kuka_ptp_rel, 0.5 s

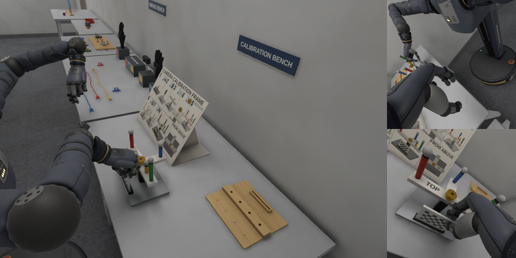R joints 127 46 -118 134 64 -71 97, 464 -141 92, 9 4 -100, 100 -5 9, 0, tips 15 38 123, 24 52 126, 7 53 125, -10 43 56, -22 42 51. L joints 110 75 -88 101 137 -101 -73, 385 329 171, 0 -1 -100, 35 94 0, 46, tips 15 -16 125, 24 -77 125, 6 -77 125, -10 -41 66, -21 -39 60. Torso joints 541. Base. Camera 327 -740 683, 45 70 -55, 87 -49 8

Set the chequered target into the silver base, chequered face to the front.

R: PTP_REL {A1 -0.91, A2 -0.04, A3 -0.41, A4 0.19, A5 -1.35, A6 0.11, A7 0.68}
R: GRIP(0.6)
L: GRIP(46.1)
